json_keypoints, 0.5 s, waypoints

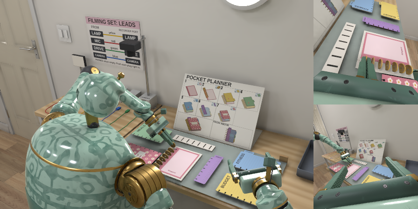R 412 -394 1084, 67 74 -7, 74 -66 12, 110. L 558 92 854, 15 -72 -68, -98 -21 0, 2. Base. Camera -329 -786 1739, 60 64 -48, 71 -71 -7
{"right": {"points": [332.3, -482.8, 1092.0, 364.0, -351.0, 1076.0, 460.7, -436.6, 1091.1]}, "left": {"points": [540.0, 178.4, 935.7, 547.5, 89.7, 854.4, 569.4, 94.4, 854.4]}, "base": [0.0, 0.0, 0.000]}

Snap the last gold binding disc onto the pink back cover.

{"right": {"points": [332.3, -482.9, 1092.0, 364.0, -351.1, 1076.1, 460.7, -436.6, 1091.2]}, "left": {"points": [541.3, 173.4, 925.8, 549.8, 85.0, 844.5, 569.7, 89.2, 844.5]}}
